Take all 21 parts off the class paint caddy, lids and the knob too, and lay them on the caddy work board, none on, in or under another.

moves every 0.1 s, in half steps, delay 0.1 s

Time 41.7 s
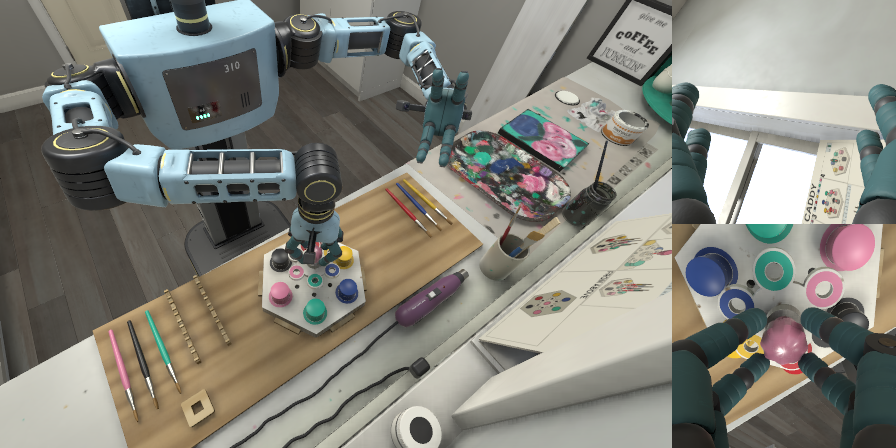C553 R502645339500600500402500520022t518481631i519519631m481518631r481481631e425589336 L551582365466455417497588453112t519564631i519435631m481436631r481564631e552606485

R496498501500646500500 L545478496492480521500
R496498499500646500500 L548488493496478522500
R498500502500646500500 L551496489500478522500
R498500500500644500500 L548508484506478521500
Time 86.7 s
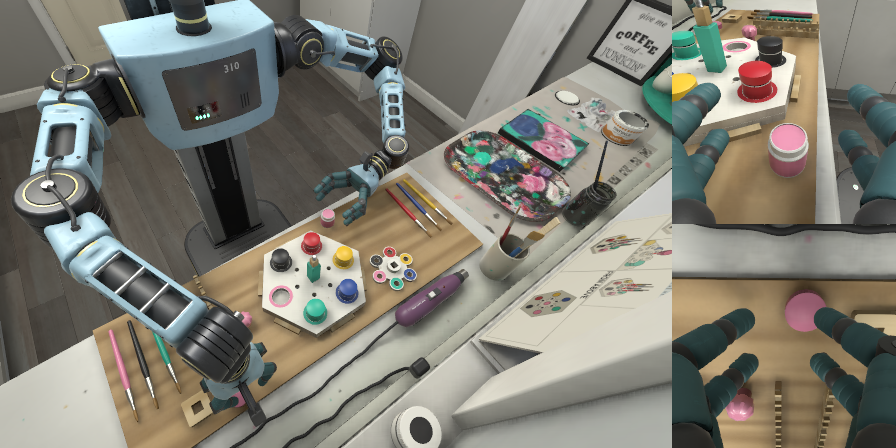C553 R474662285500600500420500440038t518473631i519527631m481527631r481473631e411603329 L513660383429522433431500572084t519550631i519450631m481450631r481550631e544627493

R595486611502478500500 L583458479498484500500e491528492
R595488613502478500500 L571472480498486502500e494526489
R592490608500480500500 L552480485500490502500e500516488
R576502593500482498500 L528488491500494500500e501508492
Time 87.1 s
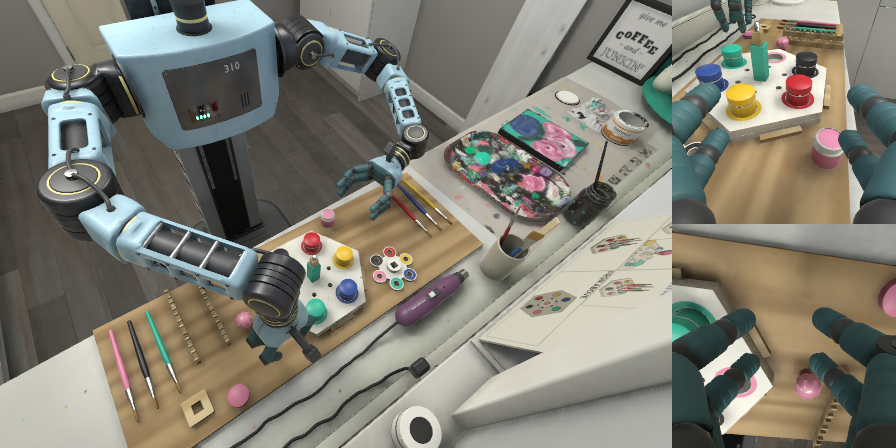C553 R491659303500600500428500430037t518474631i519527631m481527631r481474631e420601332 L527652380435521427425500567084t519550631i519450631m481450631r481550631e543629493

R558516572500486498500
R534530545
R514534521 L498498500
R503526507
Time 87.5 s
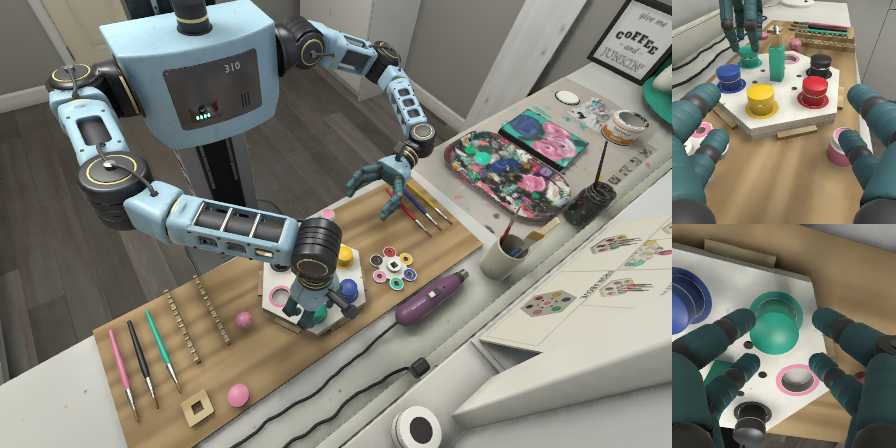C553 R503661317500600499435499424037t518474631i519527631m481527631r481474631e429602337 L531650378437521426424500565084t519550631i519450631m481450631r481550631e544630492

hold
hold
R496500501
hold
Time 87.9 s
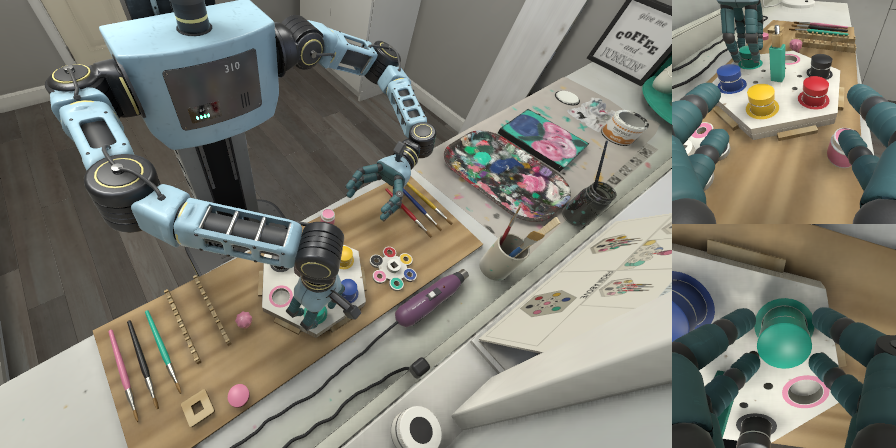C553 R504665318500600500435500424037t518474631i519527631m481527631r481474631e429604338 L531650378437521425424500565084t519550631i519450631m481450631r481550631e544630492

hold
Rt500506500i500494500m500494500r500506500 L496498499t500497500i500503500m500503500r500497500
Rt500502500i500497500m500497500r500503500 L492498497t500494501i500510501m500511501r500489501
Rt500507498i500489497m500489497r500511497 L489498492t500498500i500503500m500503500r500497500
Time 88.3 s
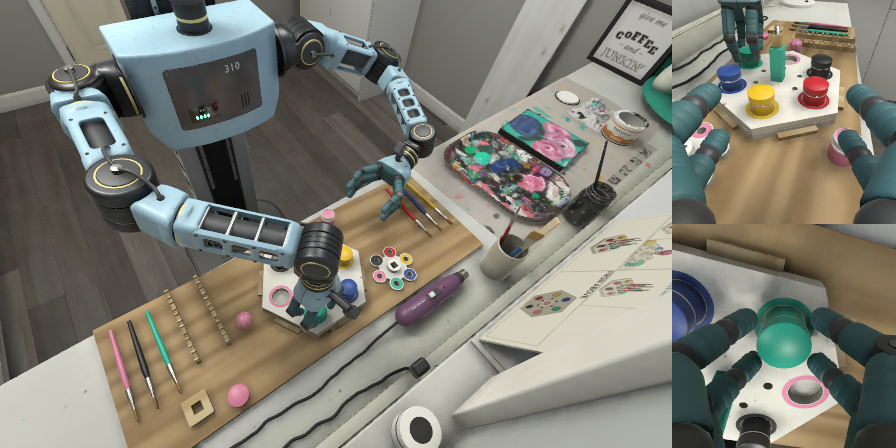C553 R503665318500600500435500424031t518477631i519524631m481524631r481476631e429604337 L531650378437521425424500565081t519548631i519451631m481451631r481549631e544630492

Rt500505500i500495500m500495500r500505500 L486498487t500492500i500511500m500512500r500488500
L482498485t500501499i500497499m500497499r500503499
R496492501t500503501i500503501m500503501r500497501 L482498485
R496468501t500502499i500496499m500496499r500504499 L482498485m500494500r500506500
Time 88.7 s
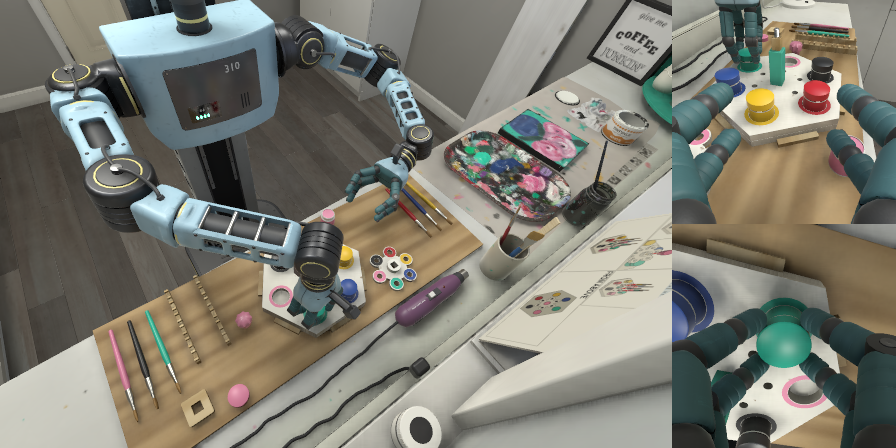C553 R503665318500600500435500424021t518481631i519519631m481519631r481481631e429604337 L529650376437521426424500565071t519544631i519457632m481458631r481542631e544631491

R499440504t500507497i500486495m500486495r500514495 L482500485
R517424517t500509496i500483494m500482493r500517494 L482498485i500499500
R538426537t500506498i500488496m500487495r500512496 L482498485
R561446566t500507497i500488495m500487495r500515494 L484498485
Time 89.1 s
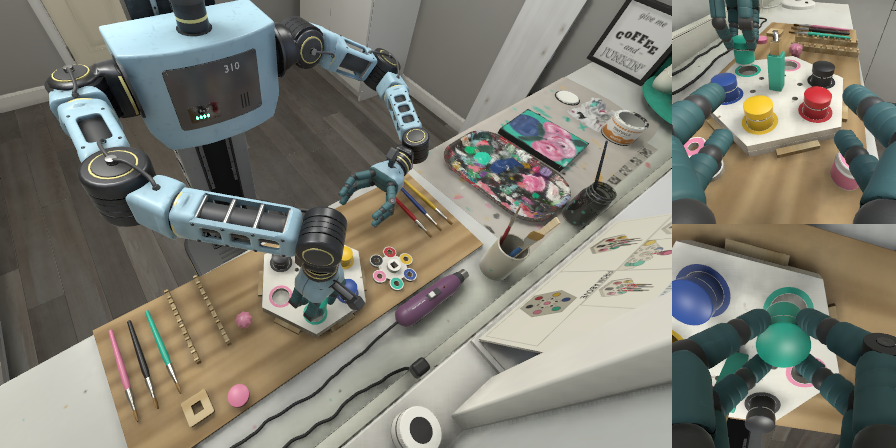C553 R505655319500600500435500424015t519484630i519516630m481516630r481483630e430600338 L526650373437521426424500565077t519547631i519453631m481453631r481547631e544633488

R573468591i500487495m500487495 L484500485
R555486612t500508497r500516494 L484498485
R520492622m500486495 L483498483
R484496621i500485494m500485494r500517493e481482482 L478498478
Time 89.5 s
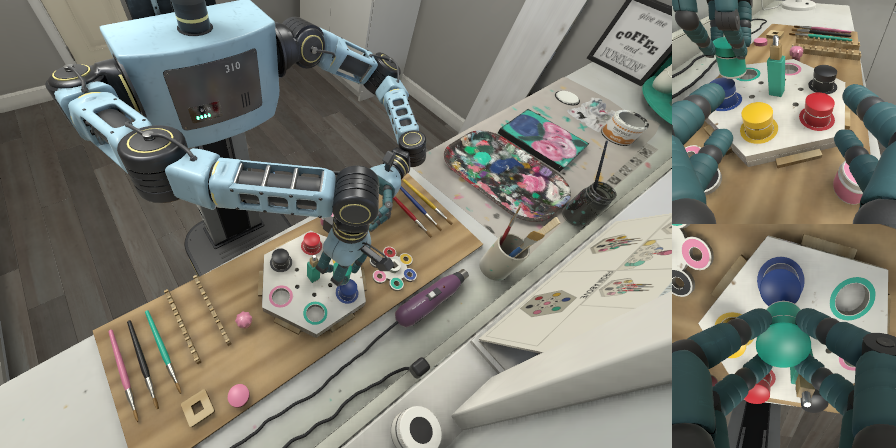C553 R517649336500600500435499424015t519485629i519516630m481516630r481484630e440597347 L524650370437521426424500565078t519547631i519453631m481453631r481547631e544635486

R463498611t499509496i500483492m500482492r500519491 L469498470
R464500583t499511496i500481491m500481491r500521490 L457498456
R477502549t499512496i500480491m500480491r500522490 L449498444
R488500520 L450498442
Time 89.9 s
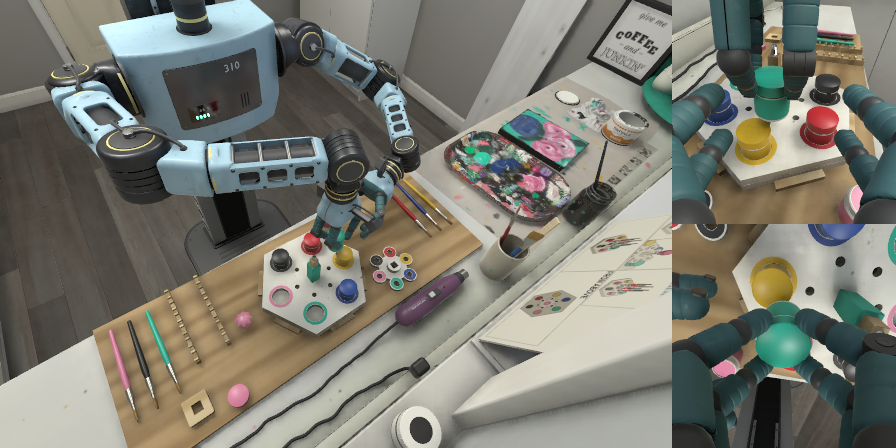C553 R512649353501600499435499424013t519485629i519515629m481515629r481484630e436594344 L518650363437521426424500565078t519547631i519453631m481453631r481547631e544638482

L458498452
L473498471
R496498501502500500500
hold
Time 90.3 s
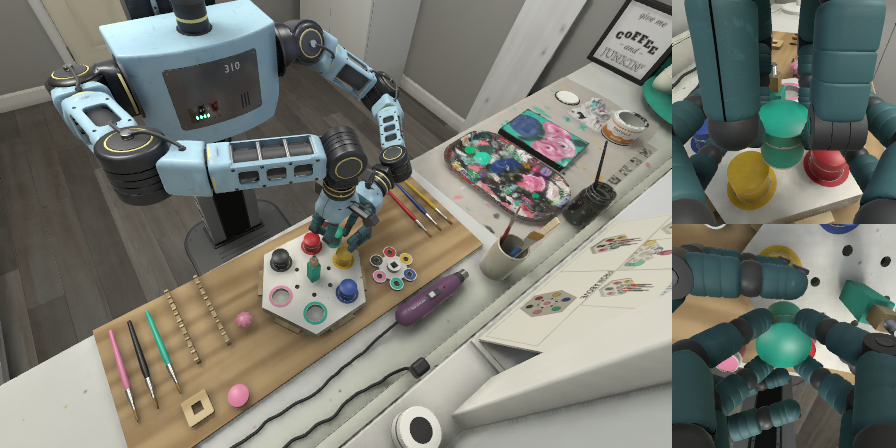C553 R511649355500600500435500424013t519486629i519515629m481515629r481485630e436594343 L512650356437521426424500565078t519547631i519453631m481453631r481547631e544642473

hold
L496500499
Lm500508500r500492500
Lm500518500r500482500
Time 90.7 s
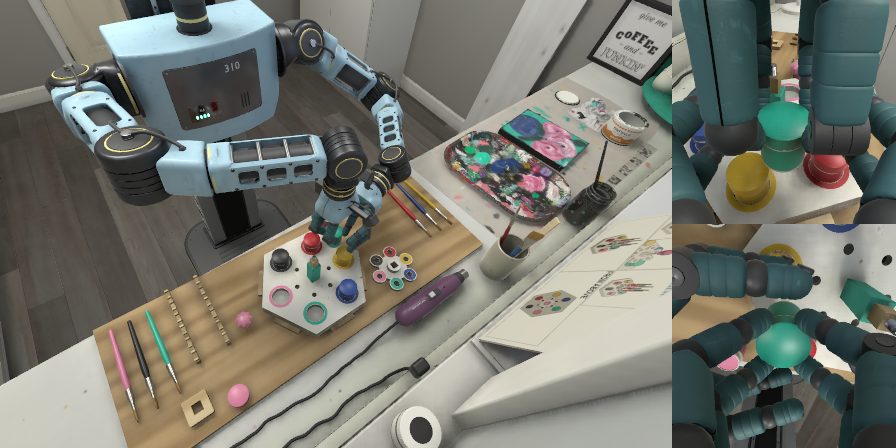C553 R511649355500600500435500424013t519486629i519515629m481515629r481485630e436594343 L512650355437521425424500565078t519547631i519453631m481453631r481547631e544642473

L498498502m500517500r500482500
Lm500518498r500481498
Lm500518497r500482497
Lm500518496r500482496
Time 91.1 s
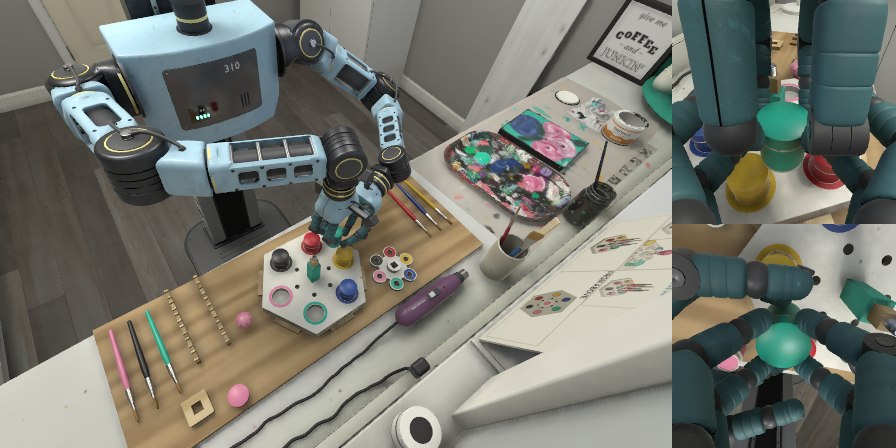C553 R511649355500600500435500424013t519486629i519515629m481515629r481485630e435594343 L512650355437521425424500565078t519547631i519453631m481473631r481526631e544642473

Lm500517494r500483494
Lm500517494r500483494
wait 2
R498496502
R498488502
R498474500 Lm500517495
R493460495i501481492m501480490r501521490 L500500502
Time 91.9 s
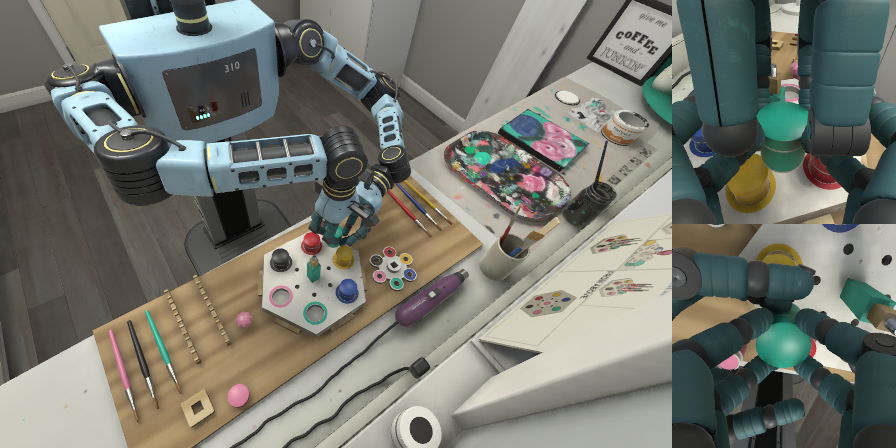C553 R511649355500600500435500424013t519486629i519515629m481515630r481485630e436594343 L512650355437521425424500565078t519547631i519453631m481476630r481523630e544642473

R478458467 L506502511
R457470435 L516502523
R437486399 L537510543500504500500e502486535
R423502378i501480492m501481491r501520491 L558522561500508500500e499484540
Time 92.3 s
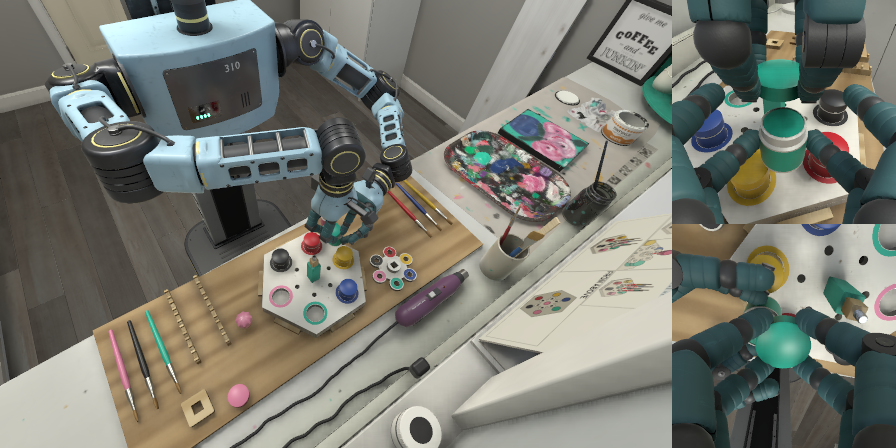C553 R509643350500600500435500424013t519486629i519515630m481514629r481485630e432592341 L513651357437521425424500565078t519547631i519453631m481476630r481523630e544641475

R416516371500502502500 L569538568498514500500e497492530
R411530374500506502500 L568550561498520500500
R408544381500512500500 L549562544498518500500
R403558389500518500500i501480491m501481491r501520491 L528568525500512500500
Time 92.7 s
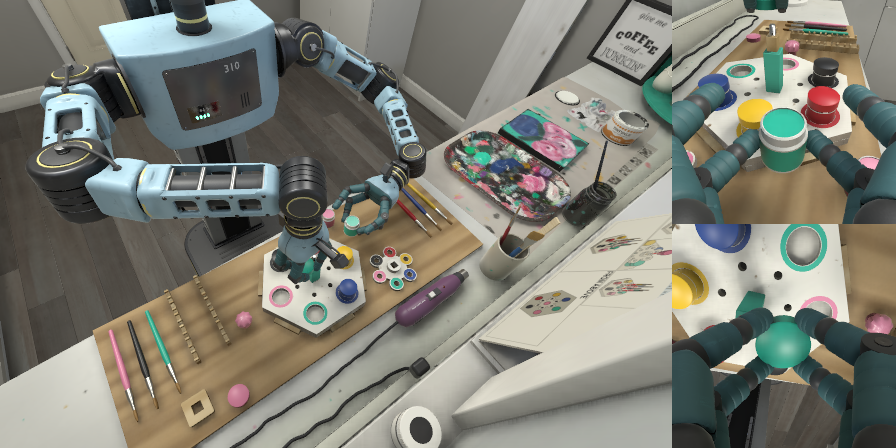C553 R495645328500600500434500425013t519486629i519515630m481514629r481485630e418593332 L524656368432521430428500570078t519547631i519453631m481476630r481523630e543640481

R399568394498522502500i501480491m501481491r501520491 L510562510
R399572396498522502500i501480491m501481491r501520491 L501548504
R401572398498522500500i501480491m501481491r501520491 L498530502
R404572401500522500500i501480491m501481491r501520491 L498516502
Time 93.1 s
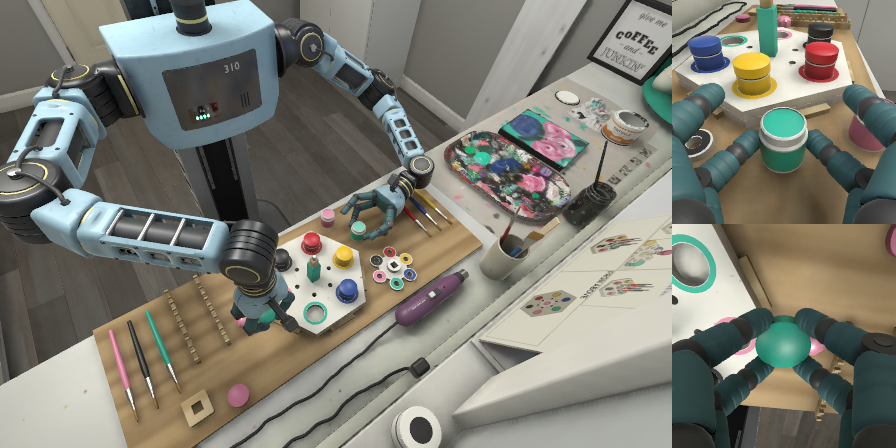C553 R478656308500600500426500433013t519486629i519515630m481514629r481485630e403599327 L528667371428520434432500573078t519547631i519453631m481476630r481523630e541644479

R419570418500518500500i501480491m501481491r501520491
R440568440500512502500i501480491m501481491r501520491
R463560467498506502500i502480491m502481491r502520491
R481548484i502480491m502481491r502520491
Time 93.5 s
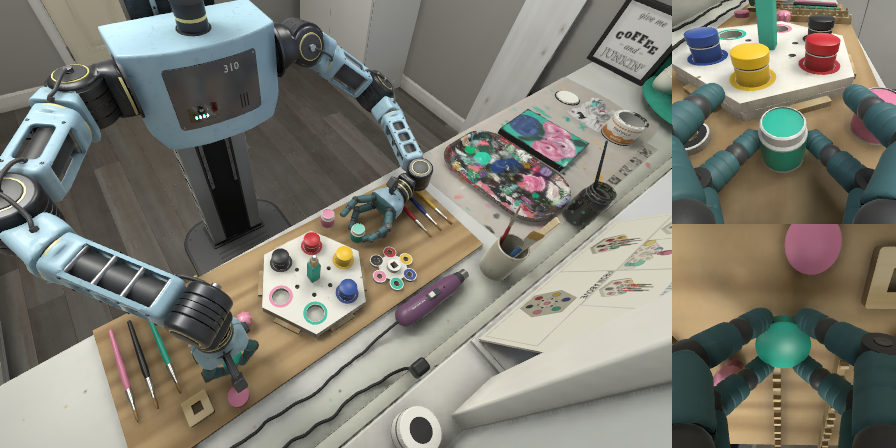C553 R463669293500600501419501442013t519486629i519515630m481514629r481485630e395605326 L528669371428521434432500573078t519547631i519453631m481476630r481522630e541644478

R493528495i502480491m502481491r502520491
Ri502480491m502481491r502520491
Ri502480491m502481491r502520491
R500502502i502481491m502481491r502520491
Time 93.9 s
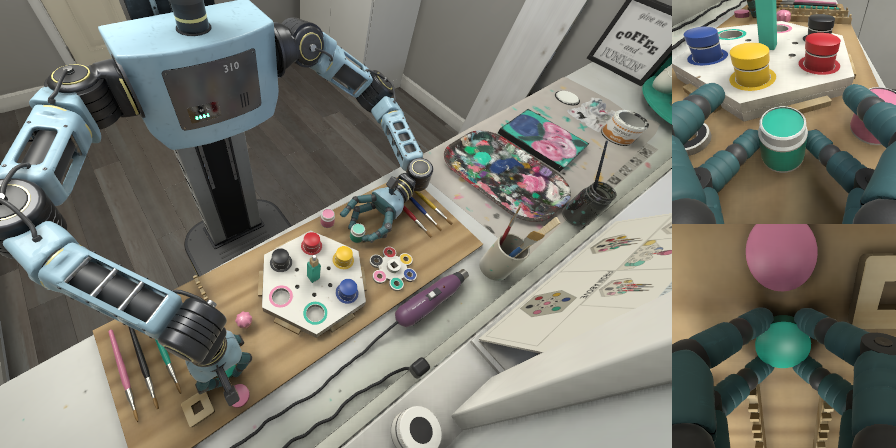C553 R461675291500600500418500443013t519486629i519515630m481514629r481485630e394607326 L528669371428521434432500573078t519547631i519453631m481476630r481522630e541644478

Ri502481491m502481491r502520491
Rt499509497i501485494m501485494r501515494 Lm500513496r500488496
R500500502t500503499i501495498m500495498r500505498 Lm500504499r500496499
R500498502t500499500i500501500m500501500r500499500 Lt500501500i500499500m500499500r500501500
Rt500497500i500503500m500503500r500497500 Lt500504500i500496500m500497500r500503500
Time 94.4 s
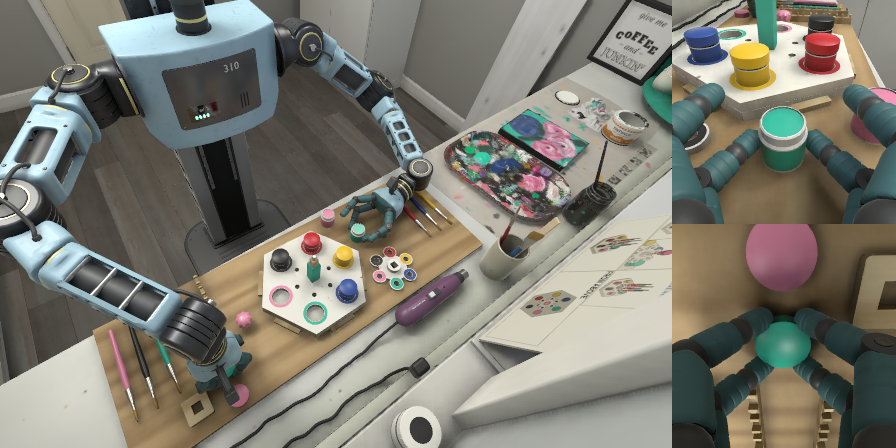C553 R461675291500600500418500443014t520485630i519515630m481514629r481484630e394607326 L528669371428521434432500573078t519547631i519453631m481476630r481523630e541644478

Rt500495500i500504500m500505500r500496500 L498500502t500506500i500494500m500495500r500505500
Rt499491501i500509501m500509501r500492501 L498496502t500507500i500492500m500476500r500525500
R500492502t499490501i500510501m500510501r500490501 L498494502t500502500i500497500r500525501
R501464504t498491501i500510501m500506501r500490501 L502488502t500498500i500502500m500482500r500519500
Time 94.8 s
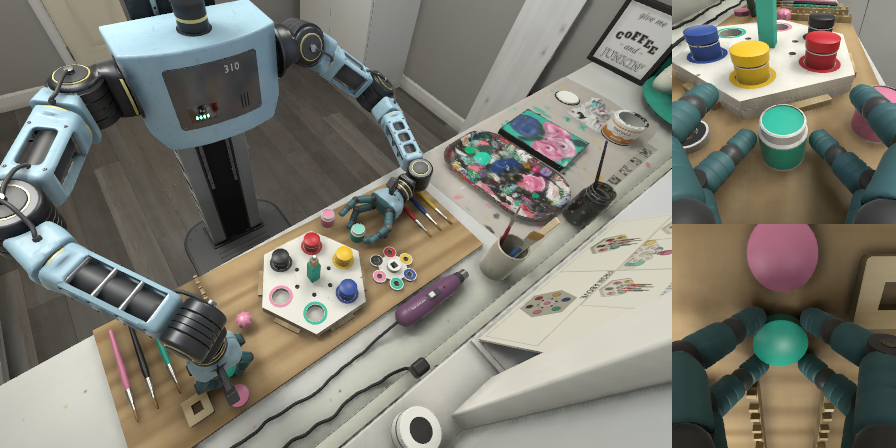C553 R461675291500600500418500443024t520480630i519520630m481520630r481480630e394607326 L528669371428521434432500573089t519553631i519448631m481468631r481531631e541644478

R506432511500498500500t499496501i500504501r500495501 L505474507i500504500
R524418537500490500500t500501500i500500501r500500501e506460501 L511436518500496500500r500503500e505492505
R544422569500482500500i500498500r500502500 L517404532500490500500t500499500e519440550
R565440599500472500500t500502500 L513404539500482500500
